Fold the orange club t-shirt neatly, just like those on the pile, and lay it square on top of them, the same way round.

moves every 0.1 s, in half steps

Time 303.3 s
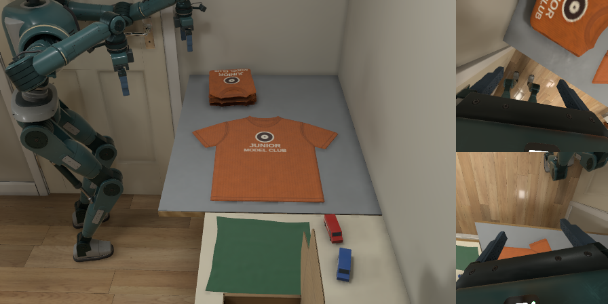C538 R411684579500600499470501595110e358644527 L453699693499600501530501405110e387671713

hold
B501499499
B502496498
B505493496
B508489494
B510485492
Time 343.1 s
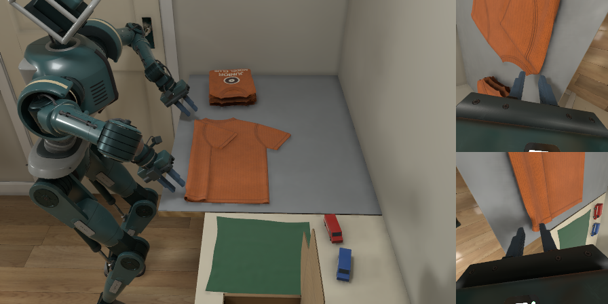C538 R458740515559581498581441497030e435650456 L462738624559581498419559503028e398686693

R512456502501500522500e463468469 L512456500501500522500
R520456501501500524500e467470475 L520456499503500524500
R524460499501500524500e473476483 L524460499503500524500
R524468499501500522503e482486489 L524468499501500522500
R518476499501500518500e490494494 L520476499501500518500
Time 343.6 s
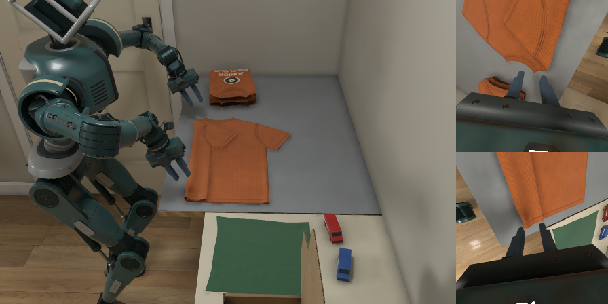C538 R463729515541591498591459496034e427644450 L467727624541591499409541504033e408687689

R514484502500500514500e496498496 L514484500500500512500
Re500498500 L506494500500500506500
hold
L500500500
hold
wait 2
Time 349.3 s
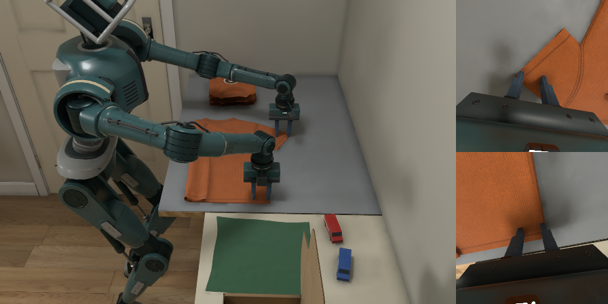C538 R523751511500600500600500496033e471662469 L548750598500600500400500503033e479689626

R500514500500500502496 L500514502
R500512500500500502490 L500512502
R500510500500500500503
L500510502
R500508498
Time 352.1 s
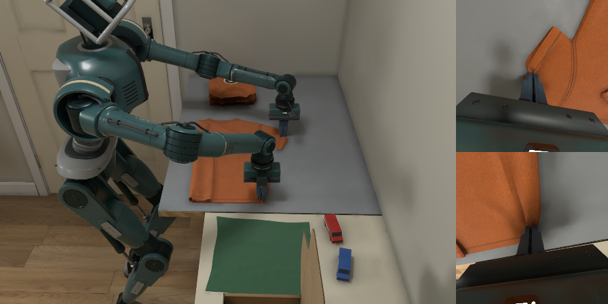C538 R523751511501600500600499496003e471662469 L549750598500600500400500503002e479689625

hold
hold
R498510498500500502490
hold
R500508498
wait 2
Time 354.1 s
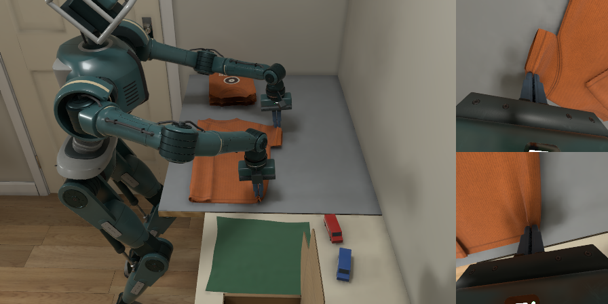C538 R521748511509600499600491496003e469659465 L542738598509600500401509504002e476692639

R494490500500500490500 L474464503500500490500
R492490500500500490500 L472466501500500490500
R492490500500500490500 L470468501500500490500
R492492500500500490500 L470472501500500492500
R492494500500500492500 L468474501500500492500
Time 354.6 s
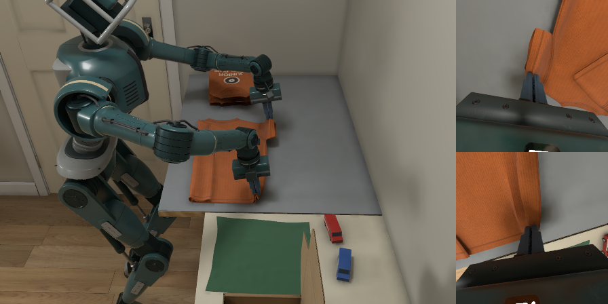C538 R520745511518598499598482496003e466656461 L535729599518598500402518504002e472693648

R490494498500500490500 L466478501500500492500
R490494498500500490500 L464482501500500490500
R488494500500500490500 L464482501500500490500
R488494500500500490500 L460484501500500490500
R488494500500500490500 L458486501500500490500
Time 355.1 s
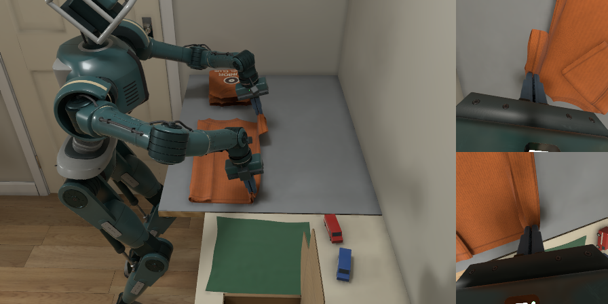C538 R517744511527596499596473497003e464654458 L525725599528596500404528504002e467695655

R488496500500500490500 L458488503500500490500
R488498500500500490500 L458492503500500490500
R486498500500500490500 L458496501500500490500
R488500500500500488500 L460502501500500492500
R488502498500500488500 L460508501500500492500
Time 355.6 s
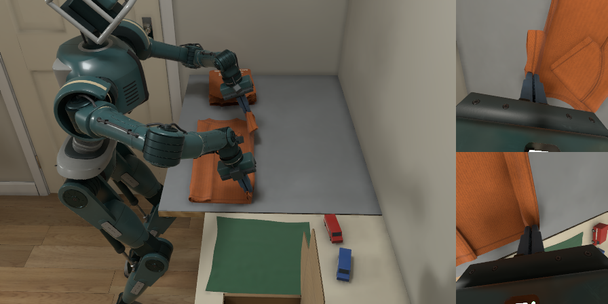C538 R513743511537593499593463497003e461654455 L514723599536593499407536504002e462697662

R488504498500500490500 L460512501500500490500
R488502500500500490500 L460516501500500490500
R488502502500500490500e494518492 L460518501500500492500
R490502500500500488500e492524490 L460520501500500492500
R490504500500500490500e492522490 L462520501500500492500
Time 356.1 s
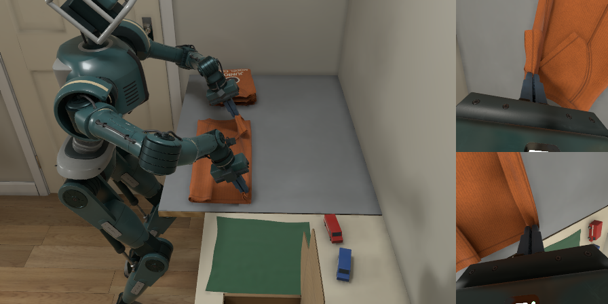C538 R510744511546589498589454497003e459658452 L503728600544590499410544503002e455700667

R490504500500500490500e494512494 L464522501500500492500e477506519
R490504500500500490500e496506494 L466524501500500492500
R490504500500500492500e496508494 L466526501500500492500
R490506500500500494500 L466530501500500494500
R492506500500500492500 L468528501500500494500
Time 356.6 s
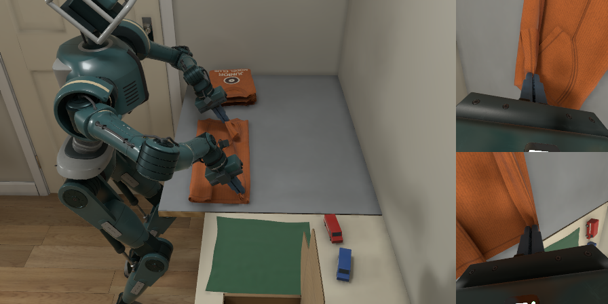C538 R508745512552585498585448497003e458661451 L494734600550587499414550503002e448703671

R492506500500500492500 L470528501500500494500
R490506500500500492500 L468530501500500494500
R492506500500500492500 L470530501
R492508500500500492500 L470528501500500498500
R492508500500500492500 L474526501500500498500
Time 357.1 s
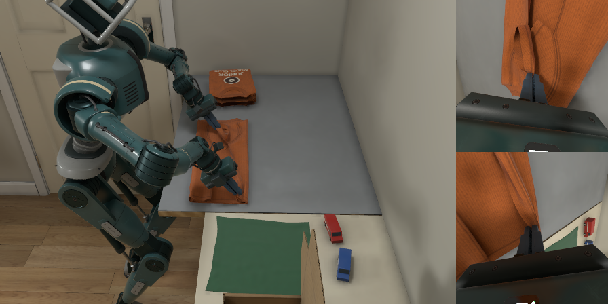C538 R506747512558581498581442497003e457664450 L486742600554584499416554503002e442706674

R492506500500500492500 L478522501
R494504500500500494500 L482518501
R496504500500500496500 L488512500
hold
R500502500 L498502500
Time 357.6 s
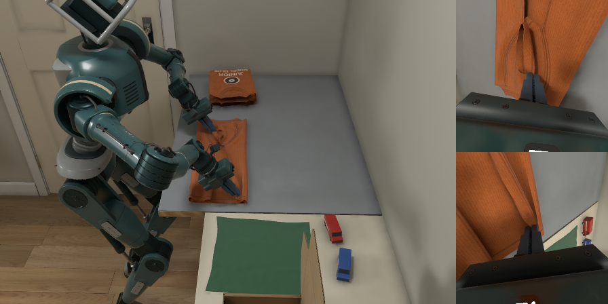C538 R504747512561579498579439497003e457666449 L483745600554584499416554503002e439707674

hold
hold
hold
R500498500500500500510 L500498500500500498510
R500498500500500500517 L500498500500500498518
R500498500 L500498500
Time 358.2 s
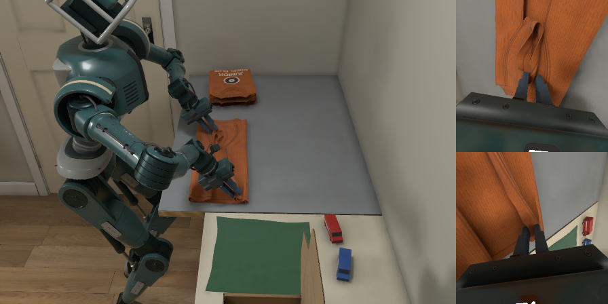C538 R504747512561579498579439497016e457666449 L483745600555584499416555503019e438707674

R500498500
L500498500
hold
R496500500500500504500 L496500500500500504500
R490500500500500508500 L490500500500500510500
R484500501500500512500 L484500501500500514500
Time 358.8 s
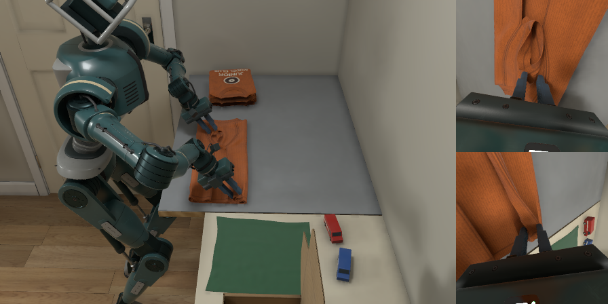C538 R504747512559581498581441497020e456665449 L482745600552586499414552503020e439707674

R480500499501500516500 L480500501501500516500
R478500499501500520500 L478500501501500518500
R478500501501500520500 L476502501501500520500
R476502501501500520500e504482504 L476502501501500520500e506500498
R476502501499500518500 L478502503501500518500e508496496
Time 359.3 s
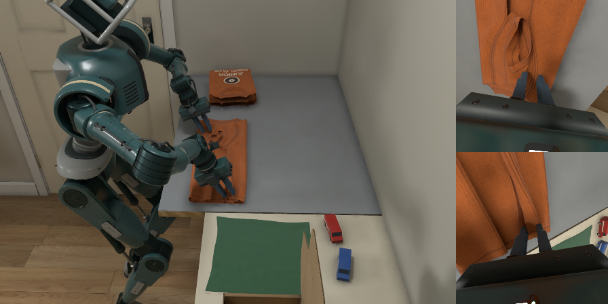C538 R498747512545589498589455497020e456661449 L476745601537593499407537503020e440706674

R476500501499500518500 L478500501501500518500e508498498
R476498501501500520500 L476498501501500520500
R480492501501500520500 L478492501501500520500
R482488501501500520500 L482486501501500520500
R486478500501500518500 L486478500501500520500
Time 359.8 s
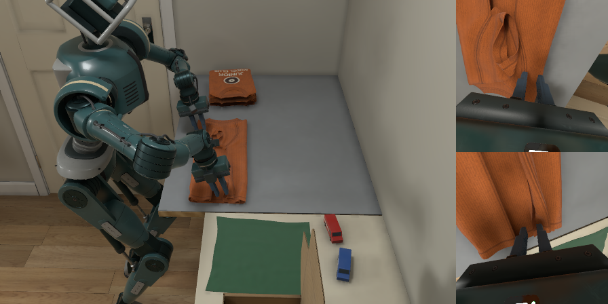C538 R492746512529596498596471497020e456658449 L470744601520598500402520504020e443706673

R490472500501500518504 L492472500501500518504e526484493
R498464500501500520500 L498464500501500518500e536470497
R504460500501500520512 L504460500501500518513e540462497
R508460500501500518500 L508462500501500518500e538460497
R510464500500500514500 L510466500501500516500e532462497
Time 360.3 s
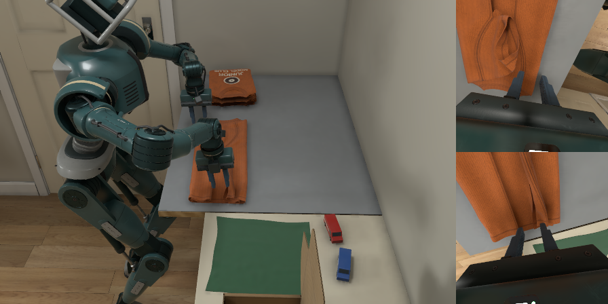C538 R492736512512599499599488497033e456652450 L470734601504600500400504503033e452698672

R506480500500500508500 L508480500e520476497
hold
R500500500
hold
R502500500500502500500
R502500500500504500500 L502500500500496500500
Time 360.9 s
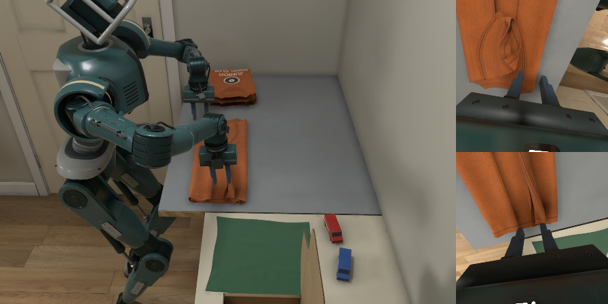C538 R493734512509600500600491496033e456651450 L471732601500600500400500503033e454695671

R504500500500508502500 L506500498502490500500e508490500
R508502500500514502500 L512500496500486500500e512480500
R510502502502520502500 L516500493500482500500e514478502
R510502502502524502500 L518500493500476500500e516478497
R512500502502528504500 L520500493500472500500e514486494
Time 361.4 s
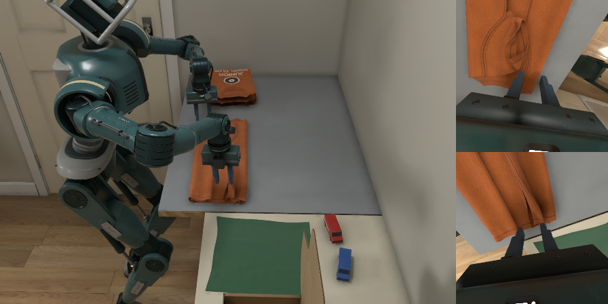C538 R495734512507600499598493482033e457651451 L474732600500600501401500489033e457691671

R514500502502530504500 L520502493500470500500
R514502502502530502500 L520504493500470500500
R512502502500530502500 L522502493500472500500
R512502502500530504500 L522502493500472500500
R512502504502530504500 L522502493498470500500
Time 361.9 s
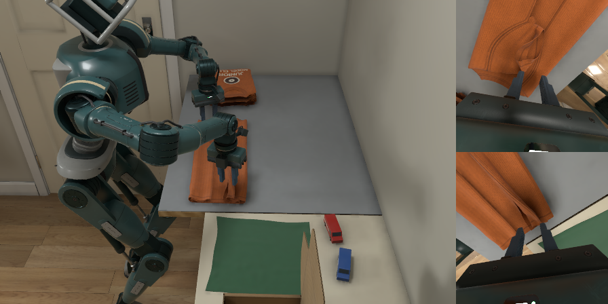C538 R498734513503600499590497456033e460652454 L480732598500600501407500463033e459692668

R512504504502530502500 L520504493498470500500
R512504502500528502500 L520504493500470500500
R512504502500528502500e506496508 L520504493500470500500
R512504502500530502500e506496508 L520504493500472500500
R512502502500530500500e506498508 L518504493500472500500
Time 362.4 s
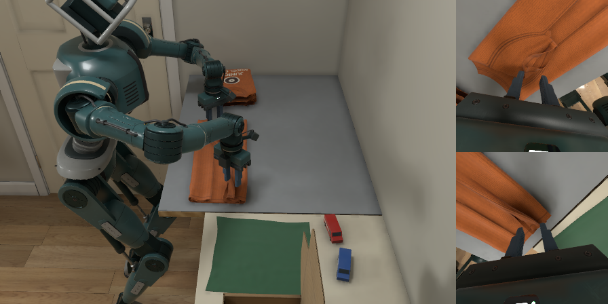C538 R501735513501600500575499433033e462652456 L485733596499600500421500439033e461693666

R512502502500530500500 L520504493500470500500
R512504502500528500500 L520504493500470500500
R510506504500528502500 L520506495500470500500e510492494
R510506504500530502500 L518506495500472498500e512482498
R510506502500530500500 L518504495500470498500e510488496
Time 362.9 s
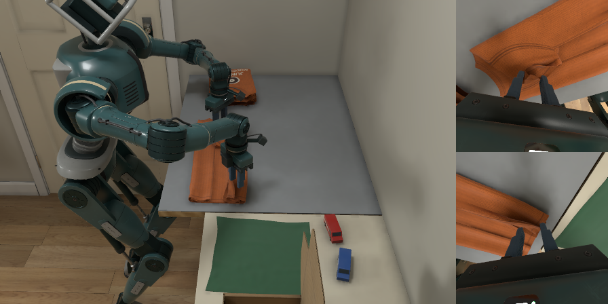C538 R504737514499600499554500416033e463653458 L490735595500600500440500420033e463692663

R510504502500530498500 L520504495500470500500
R510506502500534500500 L520506495500468500500
R512506504500536500500 L520508495500464500500
R512508504500538500500 L520510495500462500500
R512510504500538500500 L522510495500462500500
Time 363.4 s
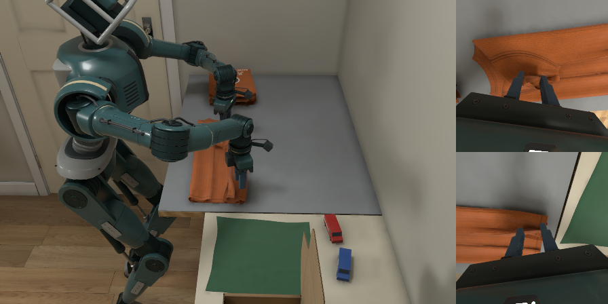C538 R507738515499600500525500403033e465654460 L495737594500600500468500405033e465694661

R512512502500536500500 L520512495500464500500
R510512502500532498500 L518512497498466500500
R506514502500526498500 L516514497498474500500
R506514502500520500500 L512516498500482500500
R504518502500512500500 L508520498500488500500
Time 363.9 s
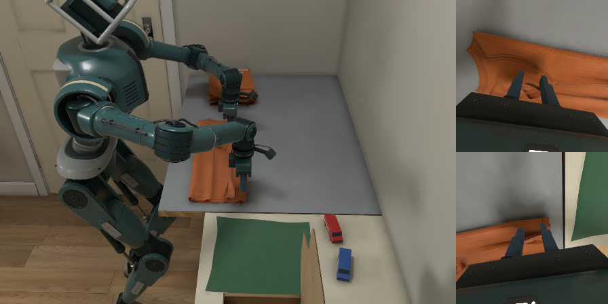C538 R509742515500600500498500400033e466656462 L500740593499600500494500400033e465696658

R502522500 L506522500
R500526500e504506506 L504524500
R500526500 L502524500
R500522500 L500520500
R498518500 L500514500
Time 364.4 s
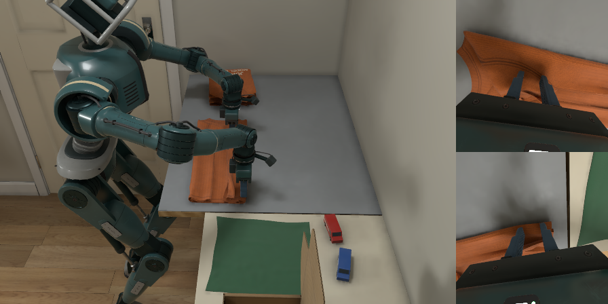C538 R510748515500600499496499400033e468658463 L501746593499600500496500400033e464699658

R494510500 L490508500
R488504500 L480502503
R486500500 L476500503
R486500500 L476500503
R484500501 L474500503
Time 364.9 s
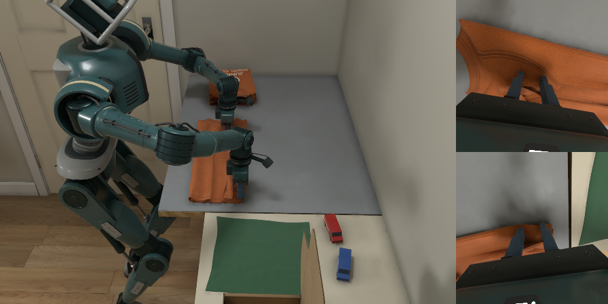C538 R507749515500600500496500400033e467659462 L496747593500600500496500400033e462700660

R484500501 L474500503
R484500501 L476500503
R486500498 L476500503
R486500498 L474500503
R484500501 L474500503
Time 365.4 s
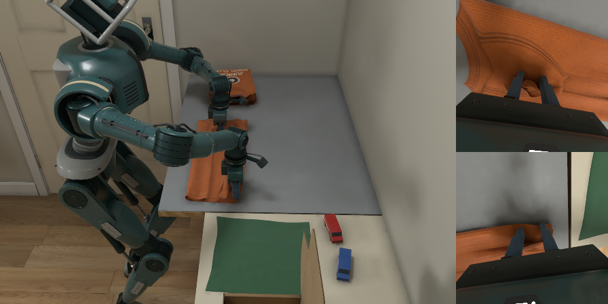C538 R503749515500600500496500400033e466658460 L489747594500600500496500400033e459700662

R484500501 L476500503e494494510
R484500501 L476500505
R486500500 L476500503
R486500500 L474500503
R486500500 L476500503
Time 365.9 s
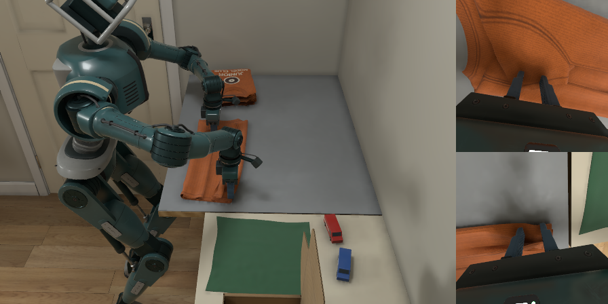C538 R499749516500600500496500400033e465658459 L483747595500600500496500400033e457700665

R484500501 L474500503
R484500501 L474500503
R484500501 L476500503
R484502501 L476500503
R486502500 L474500503
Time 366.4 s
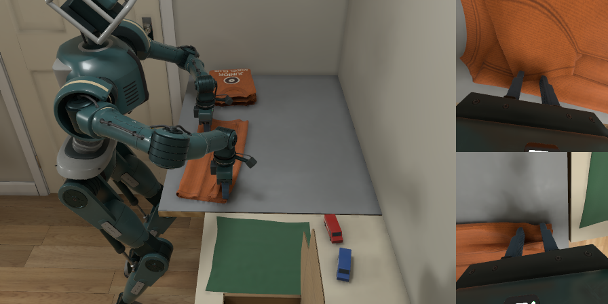C538 R495749516500600500496500400033e464658458 L476747595500600500496500400033e455700667

R486500500 L474500503
R484500501 L476500503
R484500499 L476500503
R486500498 L476500503
R490490500 L482492503
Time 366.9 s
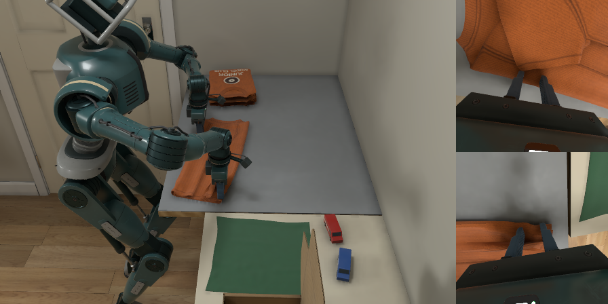C538 R491749516500600500496500400033e463657456 L470747596500600500496500400033e452701669

R494478500 L488482500
R502468500 L494470500
R508462500e496474500 L498462500
R510466502e496478500 L502466500e516482497
R510474502e498486500 L504474500e516478499
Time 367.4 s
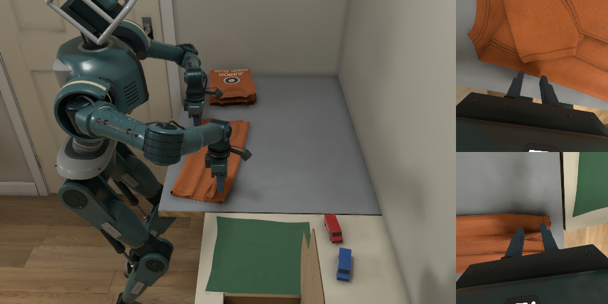C538 R492741516500600500496500400033e461653456 L468739596500600500496500400033e455699669

R508486500 L502486500e510484500
hold
R500500500
L500500500
B500500501
B498497508
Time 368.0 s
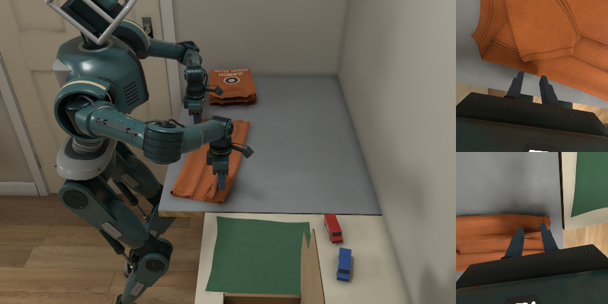C538 R493739516500600500496500400033e461652456 L468738596500600500497500400033e456697669

B494493520
B490488535
B486483549
B484479561
B482476568
